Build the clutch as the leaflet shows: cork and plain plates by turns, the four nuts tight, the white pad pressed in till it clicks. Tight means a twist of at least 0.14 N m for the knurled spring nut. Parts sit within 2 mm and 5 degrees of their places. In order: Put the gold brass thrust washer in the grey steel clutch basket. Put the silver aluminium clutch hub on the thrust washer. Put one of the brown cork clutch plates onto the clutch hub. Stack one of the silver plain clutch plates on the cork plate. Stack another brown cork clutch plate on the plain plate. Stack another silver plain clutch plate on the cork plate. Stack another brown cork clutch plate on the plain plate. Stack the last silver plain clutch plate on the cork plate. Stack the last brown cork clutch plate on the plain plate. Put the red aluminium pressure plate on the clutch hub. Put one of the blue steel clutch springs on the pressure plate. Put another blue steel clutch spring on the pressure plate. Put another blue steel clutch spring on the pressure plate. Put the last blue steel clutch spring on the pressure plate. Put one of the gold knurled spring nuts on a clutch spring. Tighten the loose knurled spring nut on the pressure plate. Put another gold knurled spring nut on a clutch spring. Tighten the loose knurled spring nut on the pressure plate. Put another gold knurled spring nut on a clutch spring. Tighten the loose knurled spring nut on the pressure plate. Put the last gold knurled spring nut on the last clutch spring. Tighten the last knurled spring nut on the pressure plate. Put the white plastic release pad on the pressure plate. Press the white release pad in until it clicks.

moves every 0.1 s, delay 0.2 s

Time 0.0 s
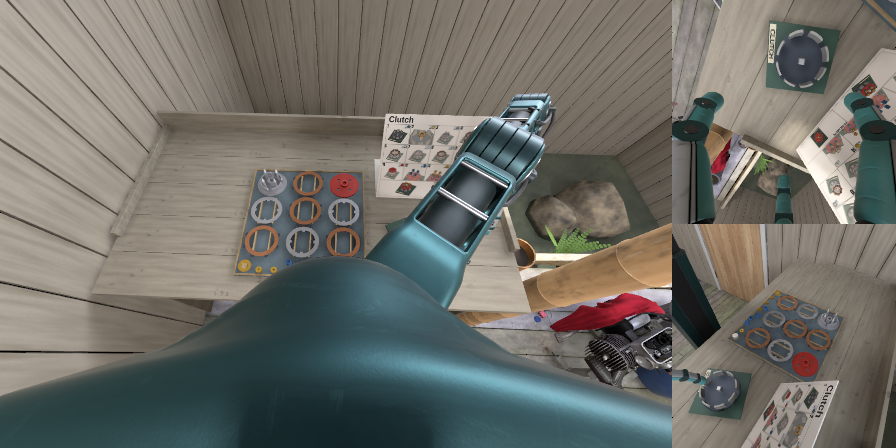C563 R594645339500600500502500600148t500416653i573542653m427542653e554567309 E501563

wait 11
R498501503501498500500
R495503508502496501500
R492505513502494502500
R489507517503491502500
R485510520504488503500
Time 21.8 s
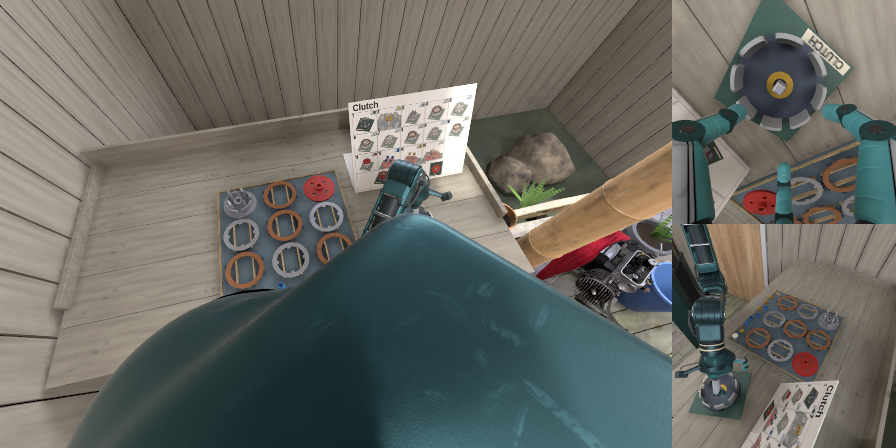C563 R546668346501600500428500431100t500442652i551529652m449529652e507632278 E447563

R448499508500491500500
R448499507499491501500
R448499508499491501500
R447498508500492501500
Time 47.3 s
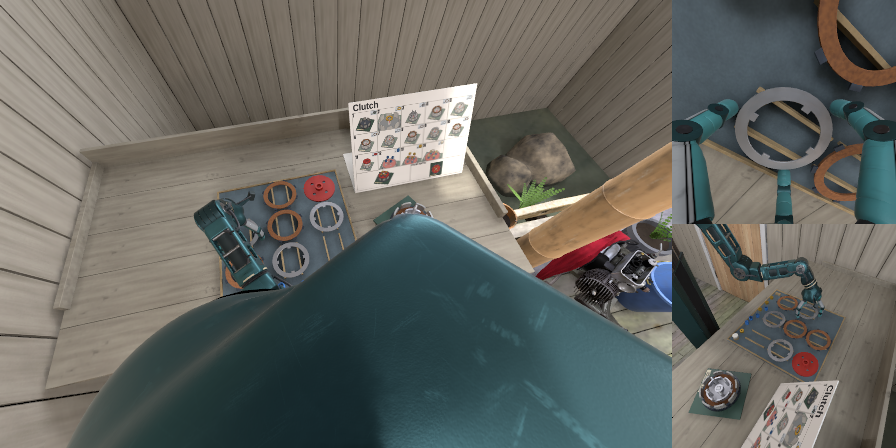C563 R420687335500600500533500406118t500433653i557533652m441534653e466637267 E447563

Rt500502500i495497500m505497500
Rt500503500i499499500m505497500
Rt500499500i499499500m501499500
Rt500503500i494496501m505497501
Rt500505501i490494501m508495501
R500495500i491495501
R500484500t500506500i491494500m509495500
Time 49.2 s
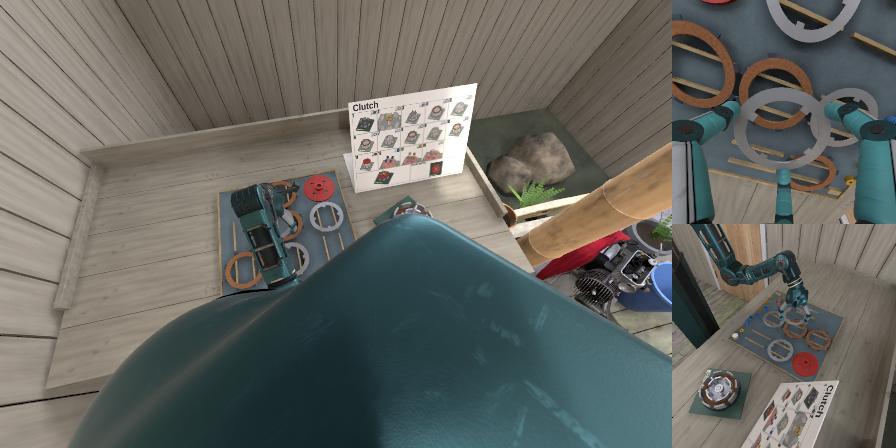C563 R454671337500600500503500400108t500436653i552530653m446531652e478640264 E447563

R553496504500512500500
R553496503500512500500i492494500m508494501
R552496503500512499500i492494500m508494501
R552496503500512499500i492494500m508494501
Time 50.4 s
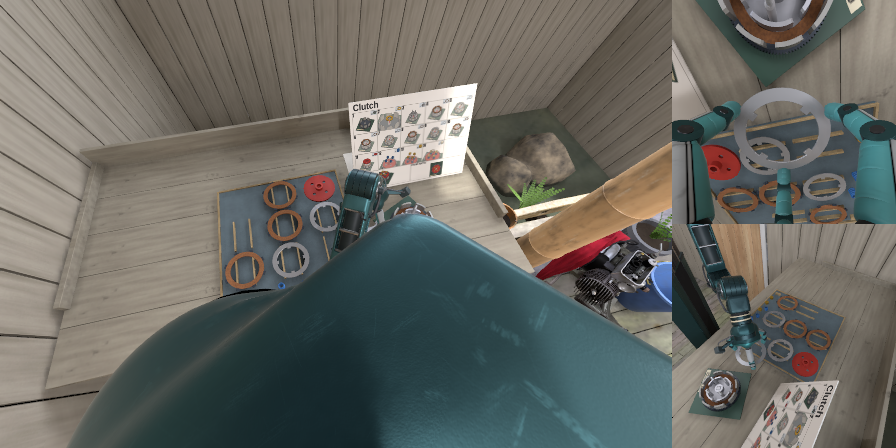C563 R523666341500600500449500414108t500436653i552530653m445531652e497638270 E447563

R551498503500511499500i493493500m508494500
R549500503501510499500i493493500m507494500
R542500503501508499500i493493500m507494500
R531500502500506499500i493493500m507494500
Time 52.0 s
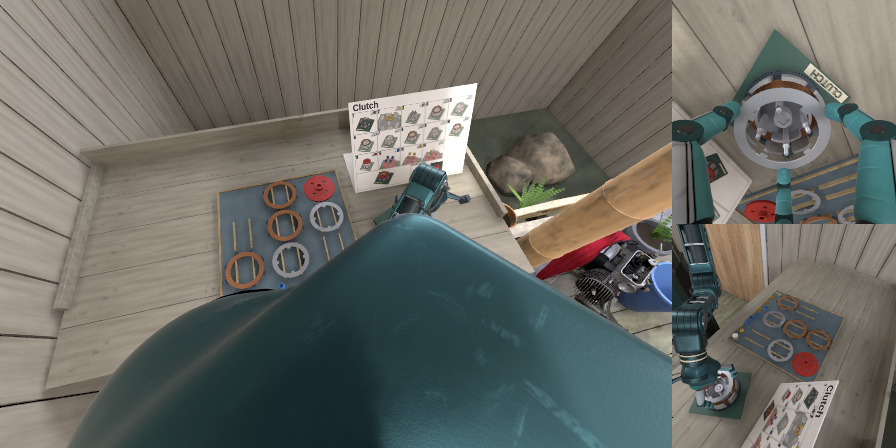C563 R560670344500600500428500430108t500436653i552530653m445531652e513630278 E447563

Ri493493500m507493501
Ri493493500m507493501
Ri493493500m507493500
Ri493493500m507493500
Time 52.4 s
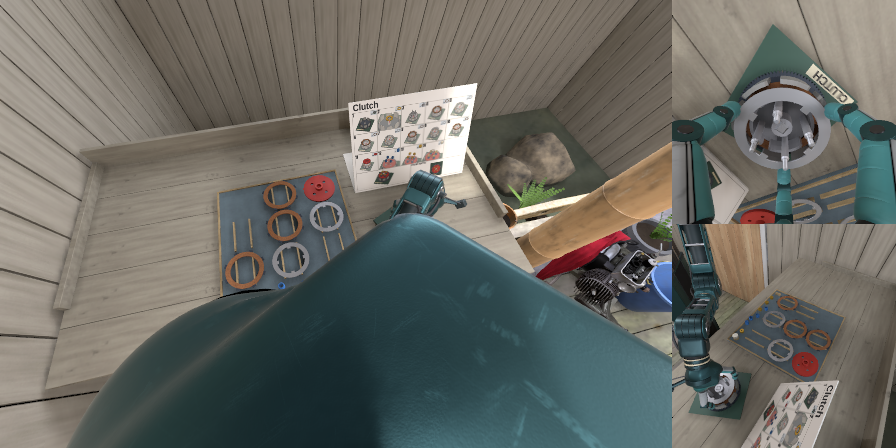C563 R560674343500600500429500430108t500436653i552530653m445532653e513631277 E447563

Rt500503500i497497500m503497500
Rt500501500i499500500m500500501
Rt500499500i501500500m499500500
Rt500498500i501501500m499501500
R500500500t500497500i502501500m499501500
Rt500496500i506503500m496502500
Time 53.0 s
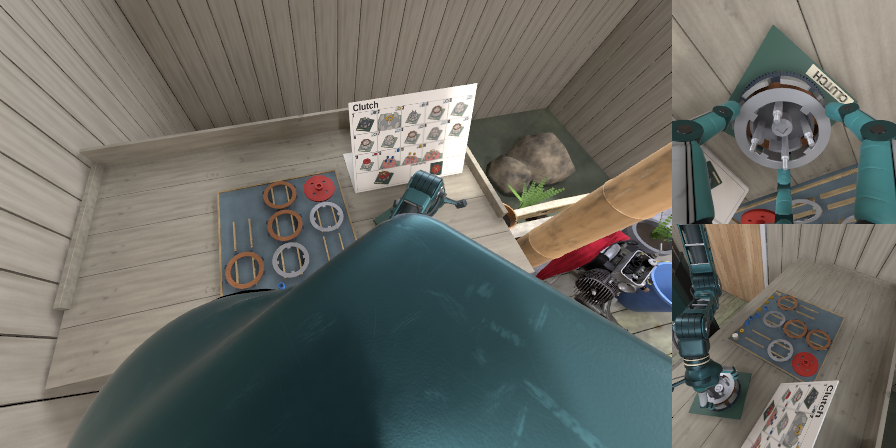C563 R560674343500600500429500430111t500435653i553531652m444532653e513631277 E447563

Rm497502500
Rt500499500
hold
hold
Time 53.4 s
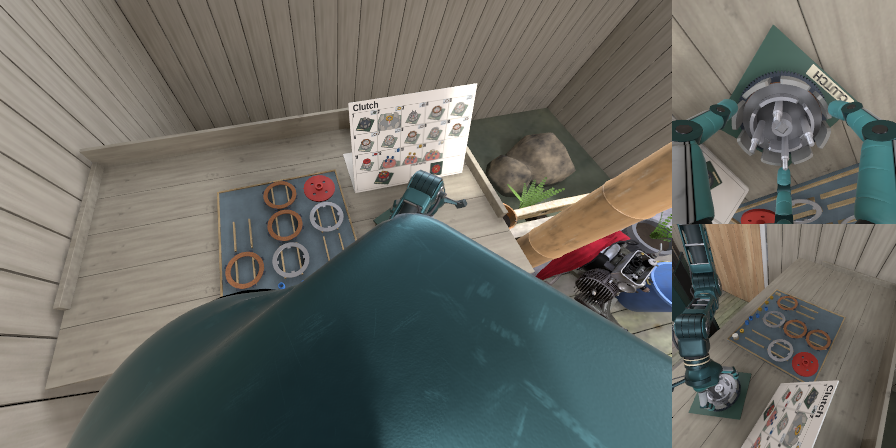C563 R560674343500600500429500430119t500432653i558533653m441534653e513631277 E447563

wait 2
R500488500t500503500i498499500m501499500
R499477500t500507500i493496501m506496501
R496472499t500502500i499499500m501500500
R491474497t500499500
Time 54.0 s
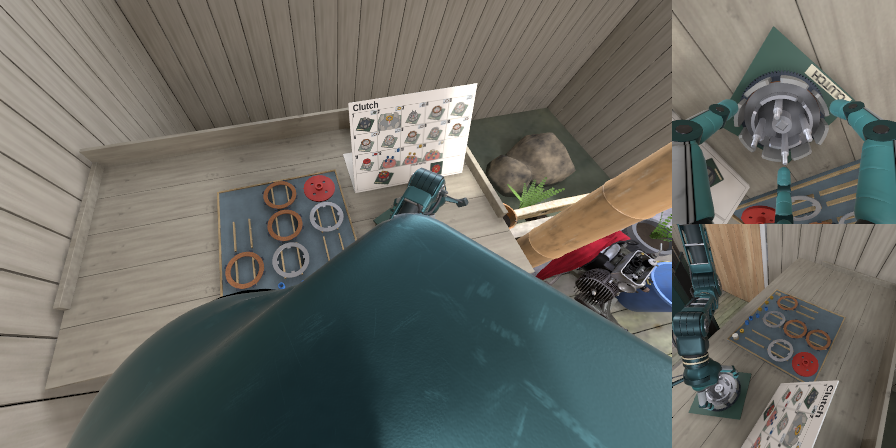C563 R560670343500600500429500430117t500433653i558533652m442534653e513631277 E447563

R480483494500498500500
R467494490500496500500m499500500
R456501486499494500500
R451504485499492500500
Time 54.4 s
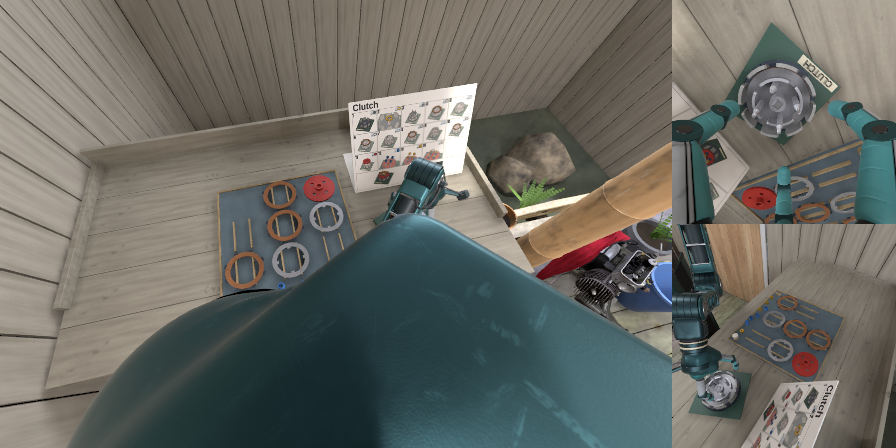C563 R554662341500600501430501428116t500434653i557533653m442533653e511631278 E447563

R449506484500490501500
R449506484500489501500
R449506484499489501500
R449506485499488501500
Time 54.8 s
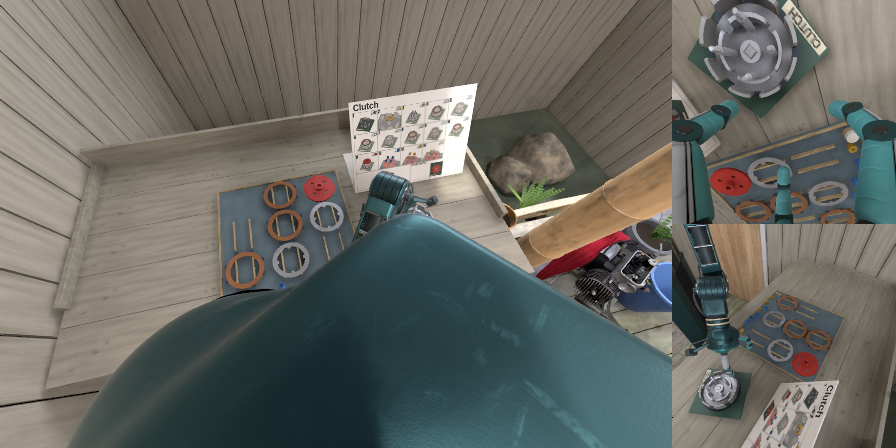C563 R533663335500600501440501420116t500434653i557533653m442533653e501638269 E447563

R448506485500487501500
R448505484500486500500
R449505484500485500500
R449506484499485501500
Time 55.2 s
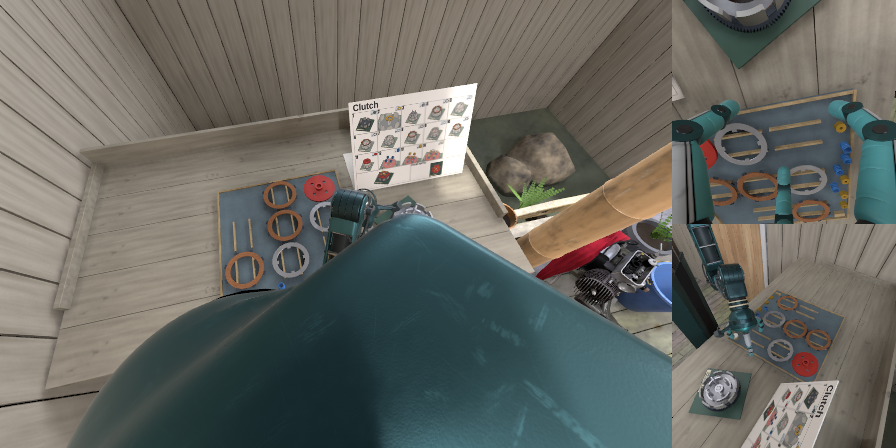C563 R510666328501600501456501410116t500434653i557533653m442533653e492642258 E447563

R449506484499485501500
R449505485500486501500
R449505485500487501500
R449506484500489501500
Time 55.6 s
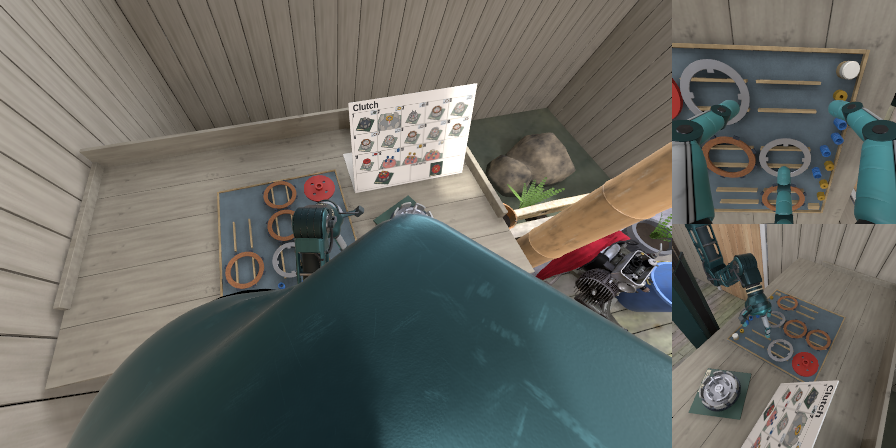C563 R488668321501600500477501403116t500434653i557533653m442533653e488644248 E447563

R449506484500489501500
R449505485499489501500
R448505485499489501500
R448506485500489501500
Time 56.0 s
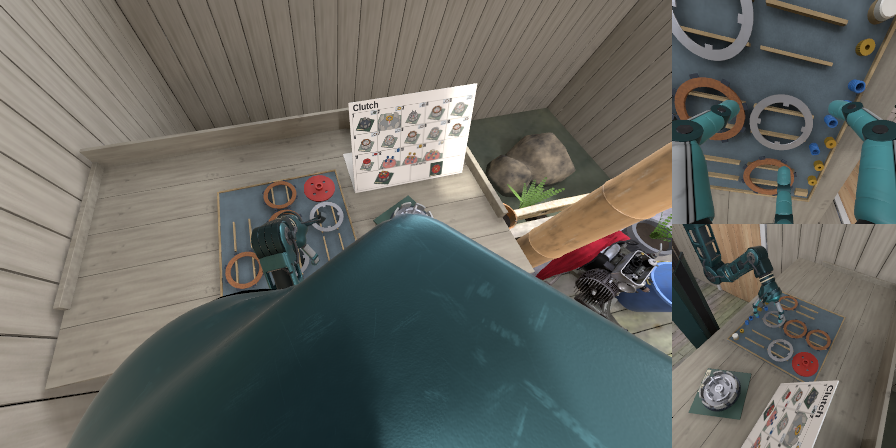C563 R466670314501600501495501400116t500434653i557533653m442533653e487644243 E447563

R448506485500489501500
R449505485499490501500
R454507487499491501500
R461509489500491501500
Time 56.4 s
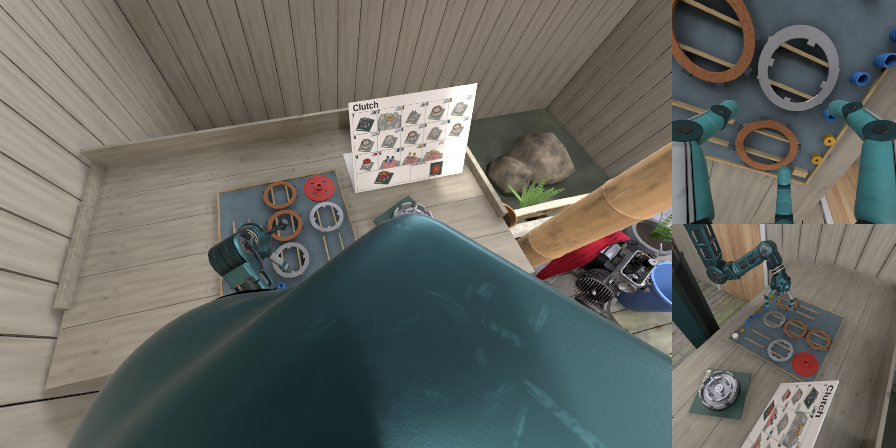C563 R444673307501600501511500401116t500434653i557533653m442533653e484644244 E447563

R475513493500493501500
R487515496500496501500
R495510499
R499503500500499501500
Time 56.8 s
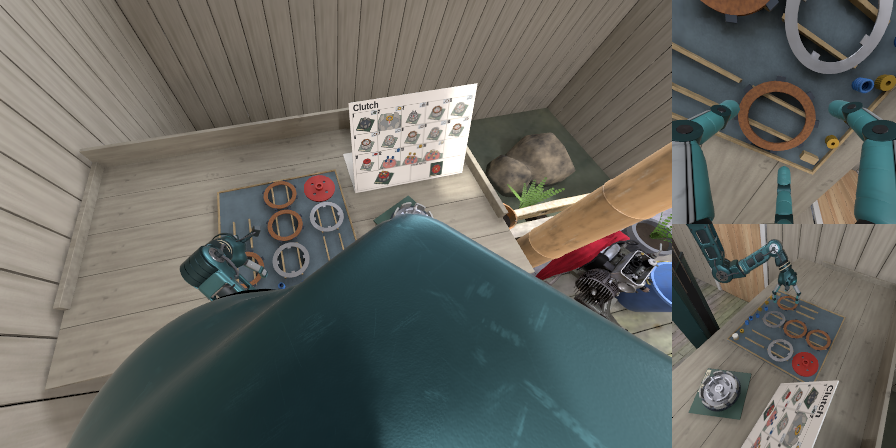C563 R430677303501600500522500403116t500434653i557533653m442533653e480643246 E447563

hold
hold
Rt500496500i501501500
Rt500497501
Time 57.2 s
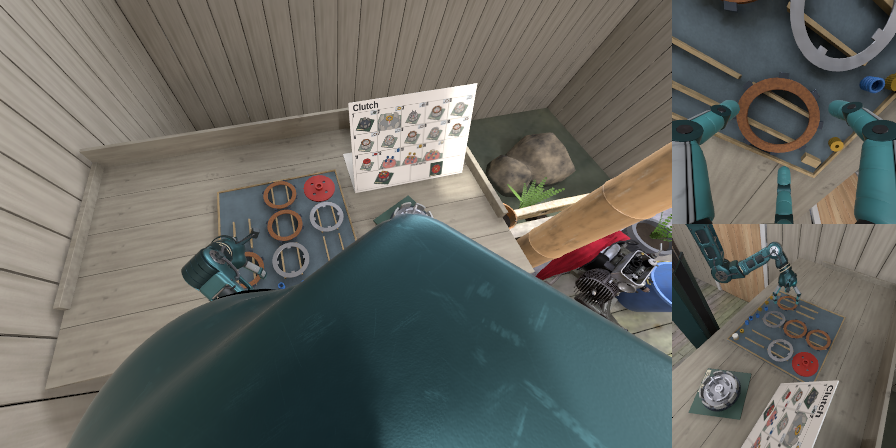C563 R429679303500600500524500403116t500434653i557533653m442533653e480644245 E447563

hold
Rt500497500
Rt500496500
Rt500496500
Rt500496500
Rt500496500
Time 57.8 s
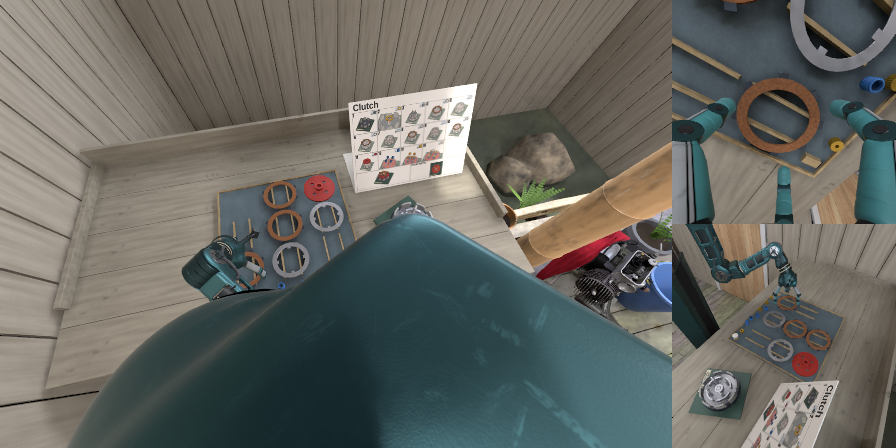C563 R429679303500600500524500403120t500429653i558533653m442533653e480644245 E447563

Rt500496500
Rt500496499
Rt500495499
Rt500497499
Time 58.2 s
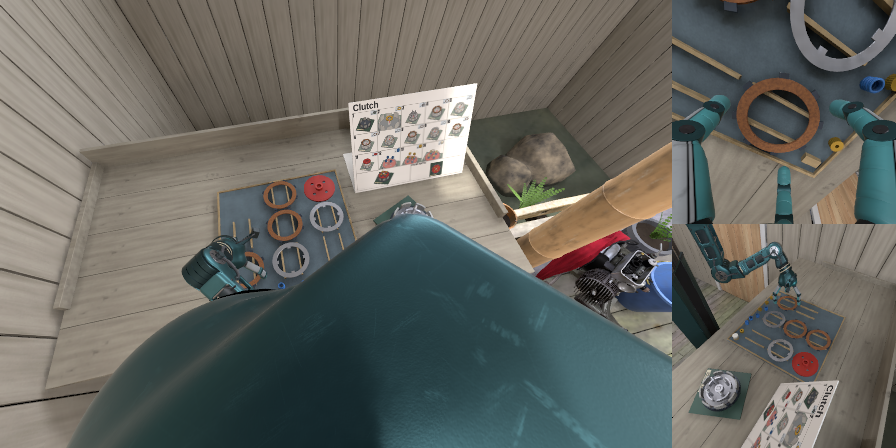C563 R429679303500600500524500403124t500422653i558533653m442533653e480644245 E447563

R500501500
R500508500
R500514501
R500516501
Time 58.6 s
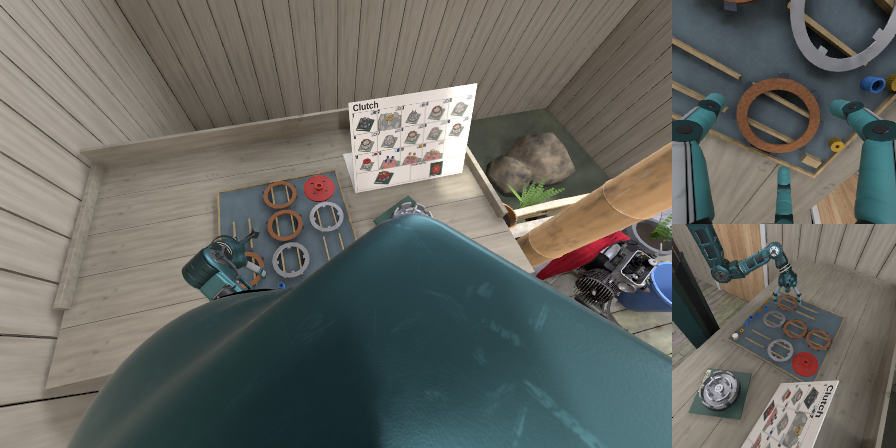C563 R429680303500600500524500403127t500419652i558533653m442533653e480644245 E447563

R500514500
R500509499
hold
R500500500
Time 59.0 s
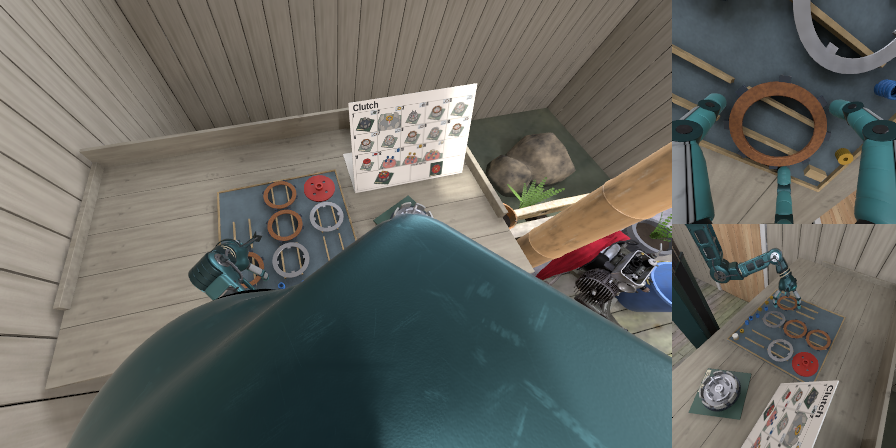C563 R429686303500600500524500403126t500419652i558533653m442533653e482644244 E447563

Rm499500499
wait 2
Rt500505501i493496501m508496501
hold
Ri494496500m507496500
Rt500503500i496498500m504497500
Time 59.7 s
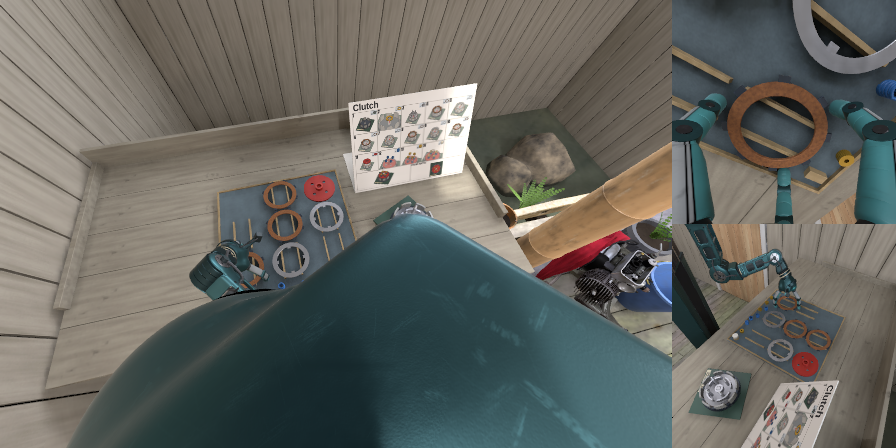C563 R429686303500600500524500403124t500420652i557533653m443533652e482644244 E447563

Rt500503499i497498499m504498499
Rt500504499i496498499m505497499
Rt500506500m506497500
Rt500510501i494497500m506496500
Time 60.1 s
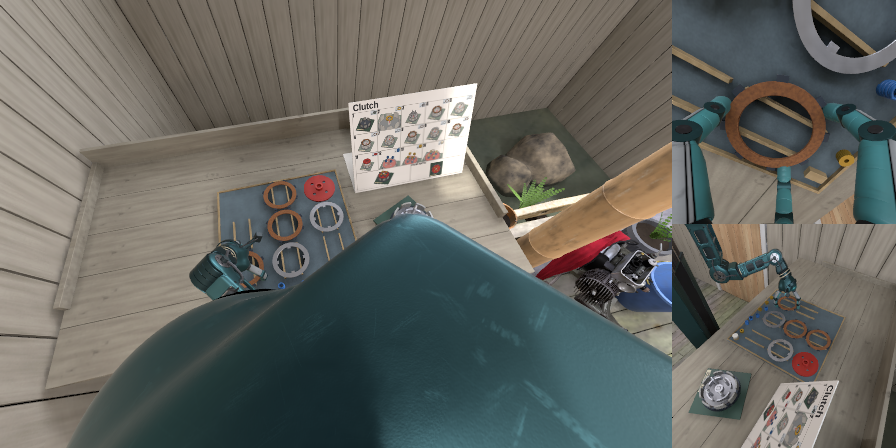C563 R429686303500600500524500403111t500425652i551529653m450529652e482644244 E447563

Rt500513501i493496500m507496500
Rt500515501i492495500
Rt500516501
hold
R500498500
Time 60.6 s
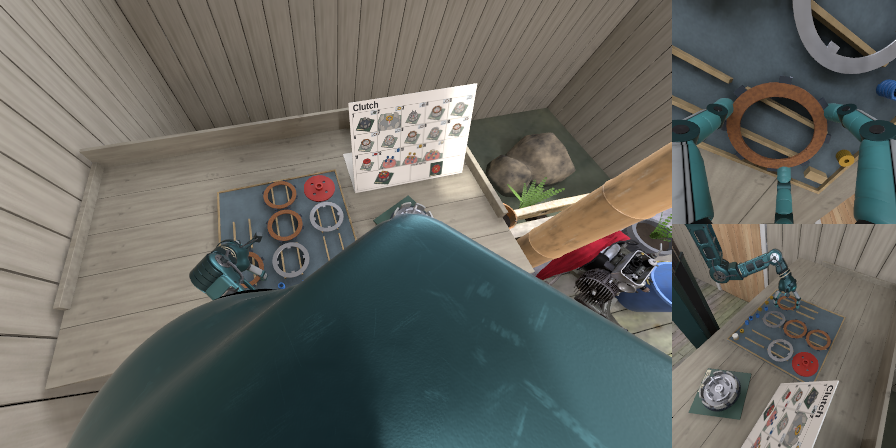C563 R429686303500600500524500403108t500429652i551529652m450529652e482644244 E447563

R500488500500501500500
R501477500500502500500
R504471501500504500500
R510470503499507500500
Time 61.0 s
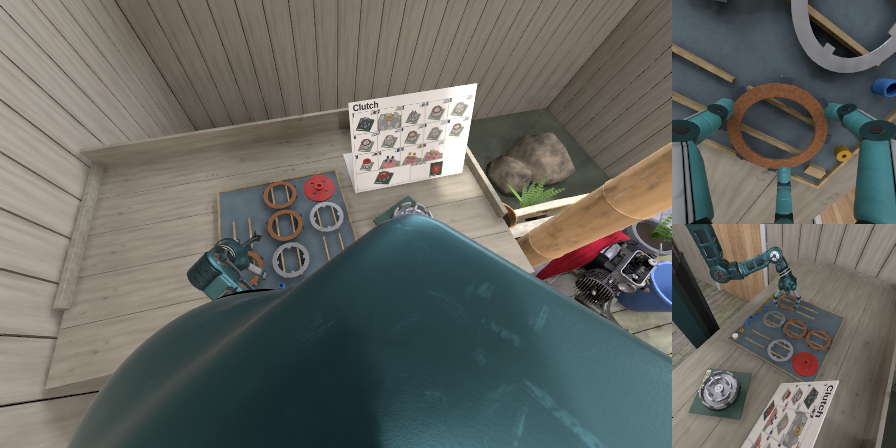C563 R429683303500600501523500403108t500430652i551529652m449529652e481644245 E447563

R523478508499511500500
R536488512500513500500
R546495514500515500500
R551496515500517499500
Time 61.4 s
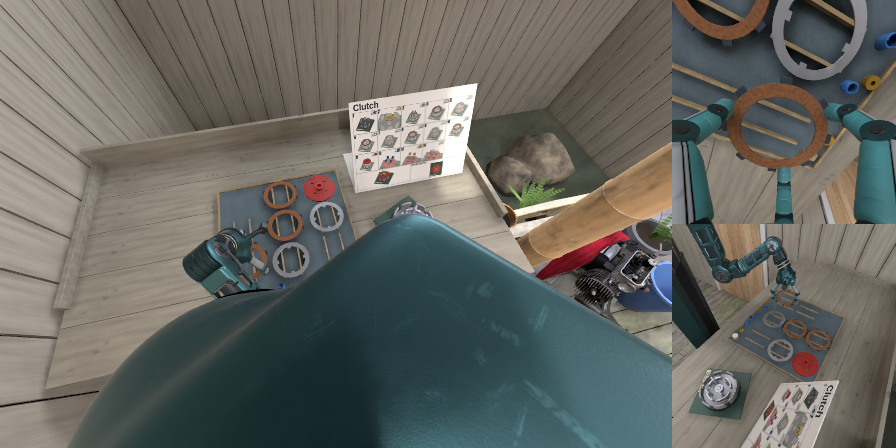C563 R436672305500600500510500401108t500430652i551529652m449529652e480643247 E447563

R553496516500517499500
R552496517500517499500
R552497516500517499500
R552497516500517499500
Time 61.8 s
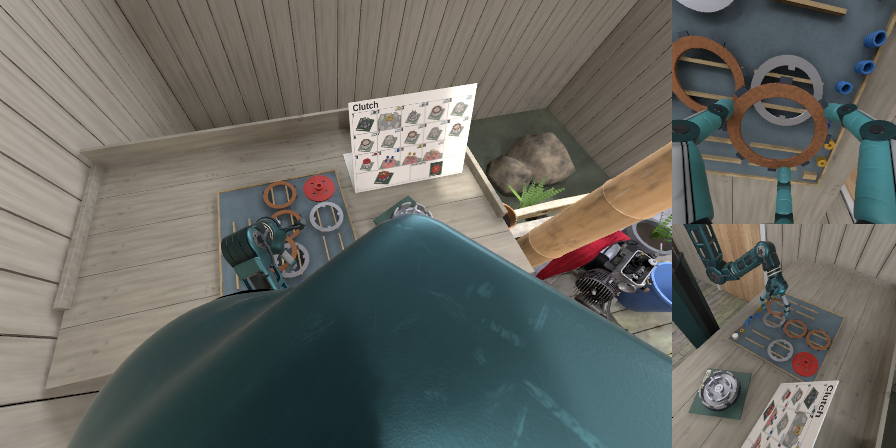C563 R458670312499600500486500401108t500430652i551529652m449529652e484644245 E447563

R553497516500517499500
R553497517501517499500
R553496517501517499500
R553496517500517499500
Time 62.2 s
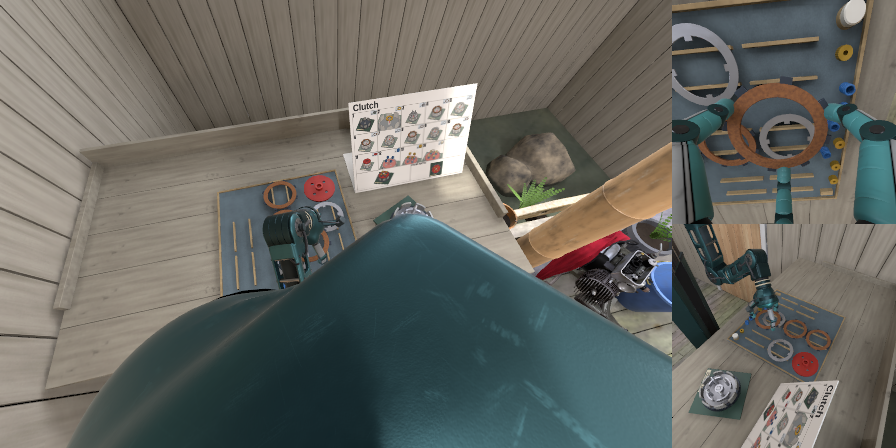C563 R481669319499600499461499408108t500430652i551529652m449529652e486644246 E447563

R552497517500517499500
R552497517500517499500
R553496517500517499500
R553495517500517499500
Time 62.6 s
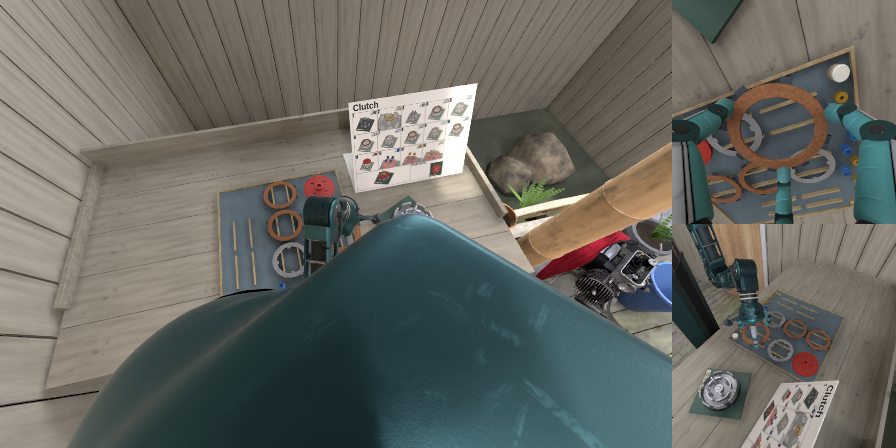C563 R504668326499600500439499421108t500430652i551529652m449529652e488643254 E447563

R552493517500517499500
R552491517500518499500
R552493517501518499500
R552496517501517499500
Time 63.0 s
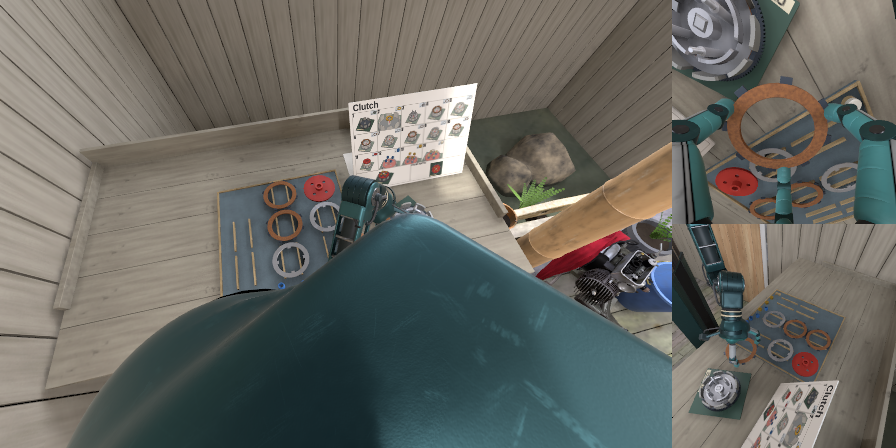C563 R526665333499600499420499440108t500430652i551529652m449529652e495640266 E447563

R551498516500516499500
R548499515500515499500
R538500512500512498500
R525500509501509499500
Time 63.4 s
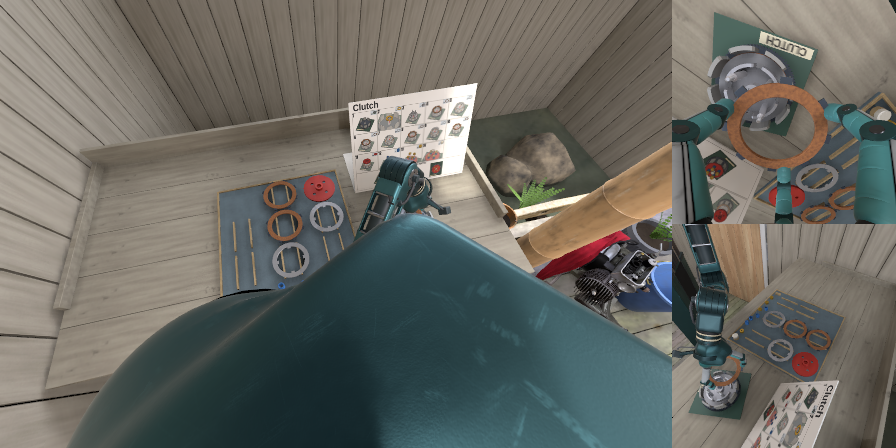C563 R549664340499600500408499462108t500430652i551529652m449529652e506633278 E447563

R512500505501505499500
hold
hold
hold
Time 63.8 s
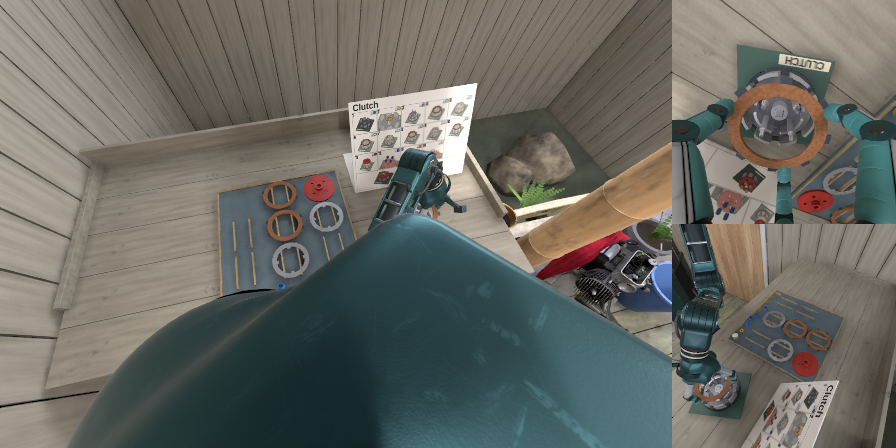C563 R558664343499600500404499473108t500430652i551529652m449529652e512628283 E447563

R500507500
R500514500
R500517500
R500516500
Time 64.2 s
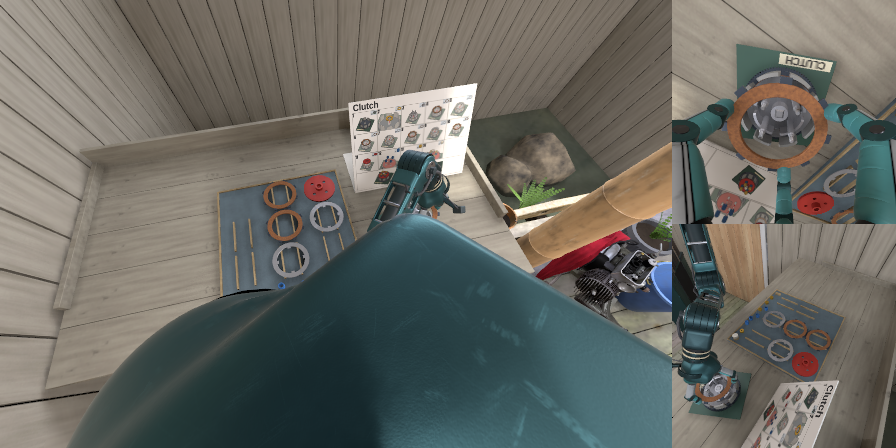C563 R558666343500600500404500472108t500430652i551529652m449529652e512628283 E447563

R499515500
R499513500
R500507500
hold
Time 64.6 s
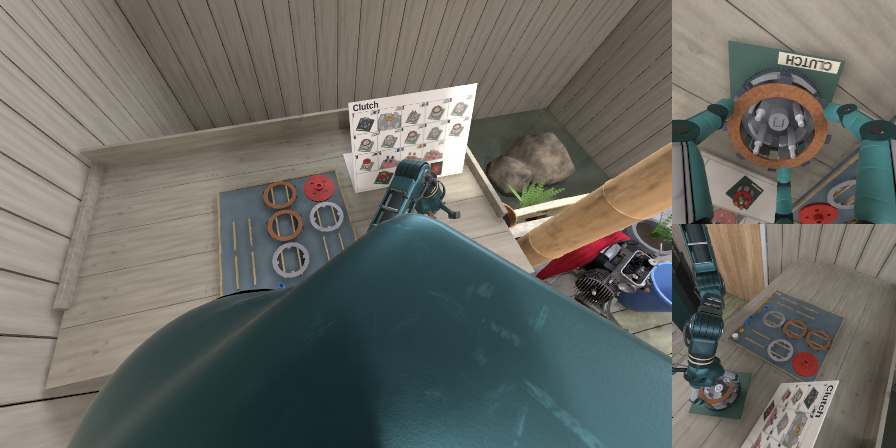C563 R558673343500600500404500472108t500430652i551529652m449529652e511629282 E447563

hold
hold
Rt500498501i507504500m493504500
Rt500500501i509505499m491505499
Ri509505499m491505499
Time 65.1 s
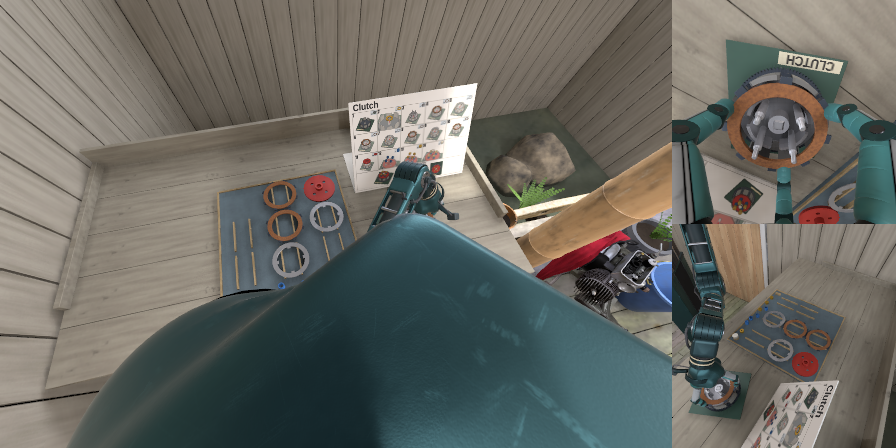C563 R558674343500600500404500472108t500430652i551529652m449529652e511629281 E447563

Rt500497500i506504499
Rt500497500i501501500m499500500
Ri498499501m501499501
Rt500498500
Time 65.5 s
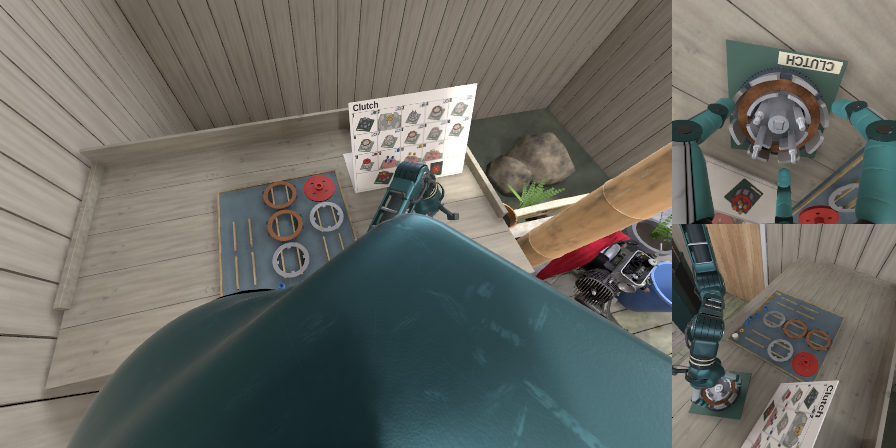C563 R558674343500600500404500472124t500428653i561535651m440534651e511629281 E447563

Rt500498500
Rt500498500
Rt500498500
Rt500498500
Rt500498500
R500499500t500507500i502501500m498501500
R500489500500499500500
R499478500
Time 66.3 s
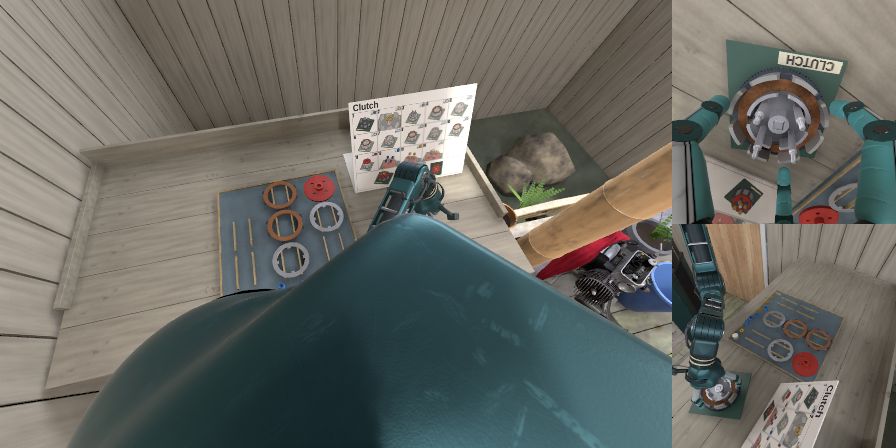C563 R558674343500600500404500472125t500423653i558534652m442534652e511629281 E447563

R496473499500499500500
R491474497500498500500
R481484494500496500500
R470495490499495500500
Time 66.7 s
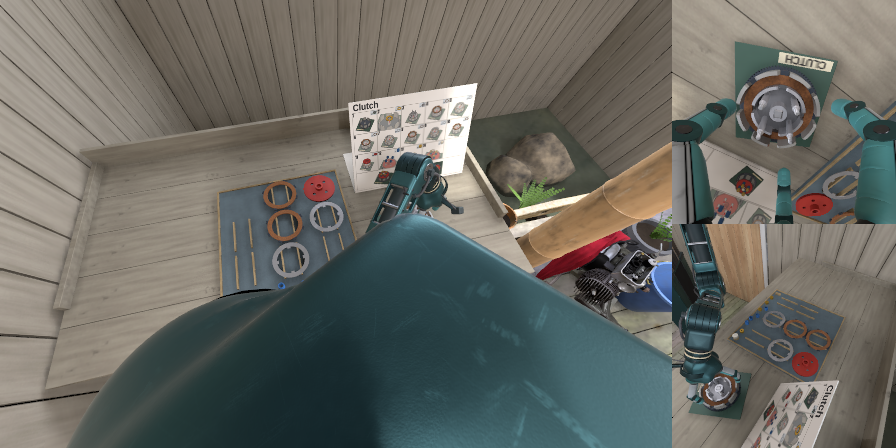C563 R557665343500600501404500471122t500430653i560535652m440535652e511629282 E447563

R459502487499495500500
R452505485500494501500
R450507484500494501500
R449507484499494500500
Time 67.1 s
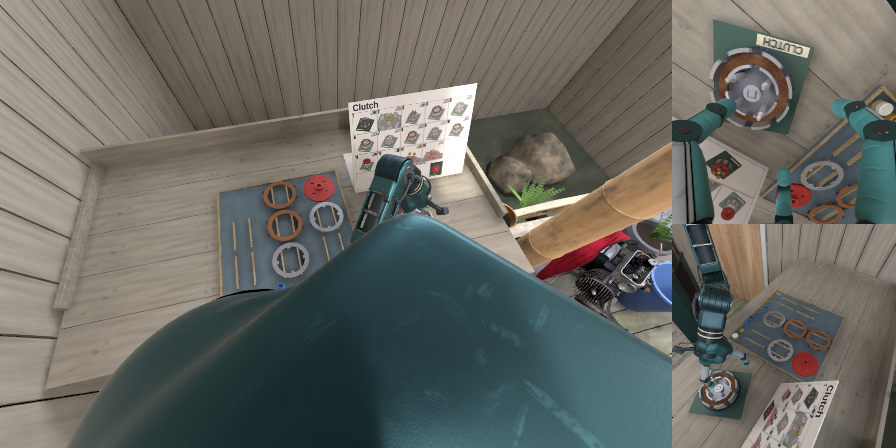C563 R543663338501600500407501464122t500430653i560535652m440535652e505633278 E447563

R450508484499494500500
R451509485500494501500
R450509485500494501500
R450508484499494501500
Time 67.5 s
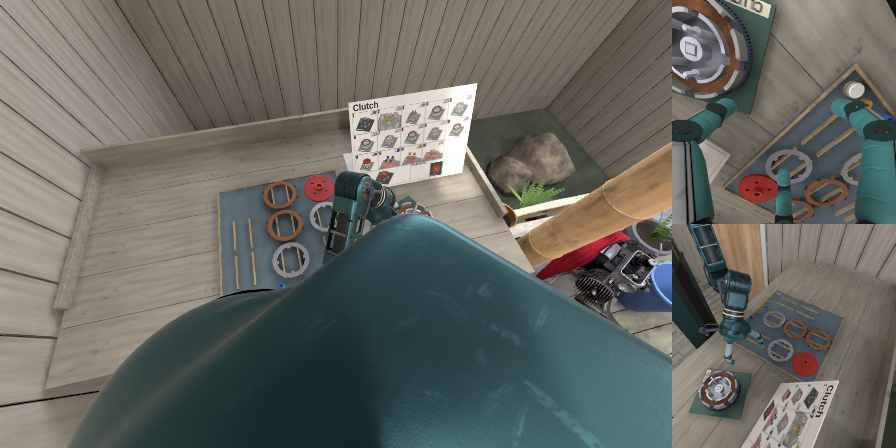C563 R521666331501600500411501455122t500430653i560535652m440535652e494639268 E447563

R450508484499494501500
R450508485500493501500
R450508484500493501500
R450507484500494501500
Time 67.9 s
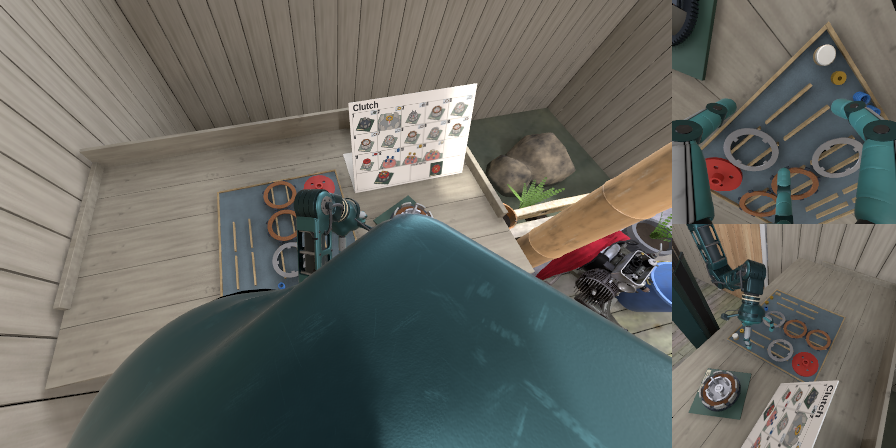C563 R499669325501600500415501447122t500430653i560535652m440535652e487642258 E447563

R450507485499494501500
R450508485499494501500
R455510487500495501500
R463511489500495501500
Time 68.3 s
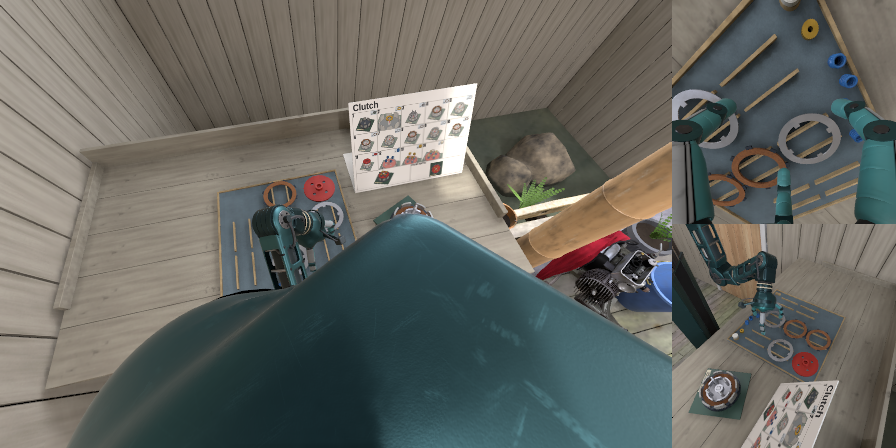C563 R477672318501600500421501439122t500430653i560535652m440535652e484643252 E447563

R476514492499496501500
R487516496
R495511499500499501500
hold
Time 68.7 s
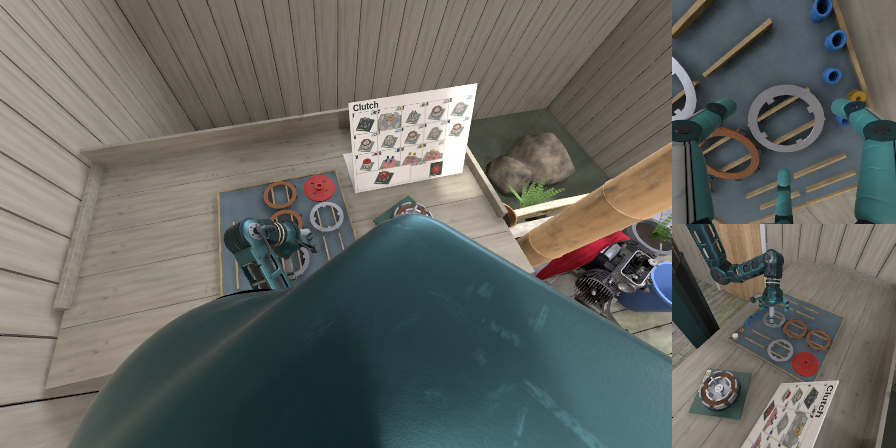C563 R464678314500600500425500434122t500430653i560535652m440535652e482643249 E447563

hold
hold
R500507500
R500515500
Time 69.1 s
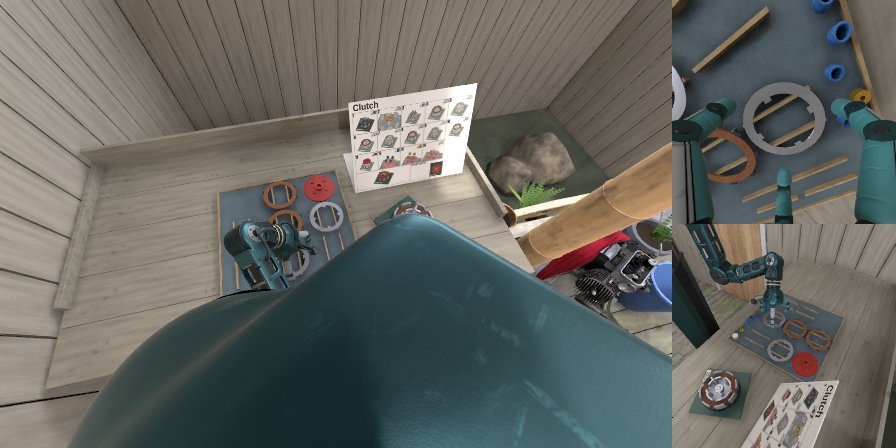C563 R463680313500600500425500434122t500430653i560535652m440535652e482643248 E447563

R500517500
R500514500
R500508500
hold
